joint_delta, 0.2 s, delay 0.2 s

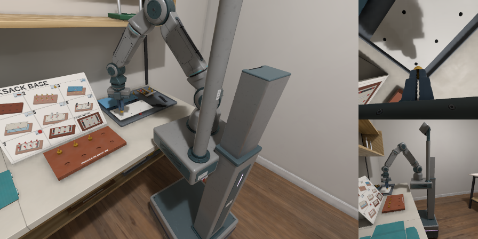R joints -34 33 0 111 0 35 69, 451 267 92, 0 0 -100, -58 -82 0, 3. Torso joints 552. Base. Camera -375 513 593, 64 -53 -56, -59 -80 8

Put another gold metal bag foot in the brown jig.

R368518512464491518649497 B500500500
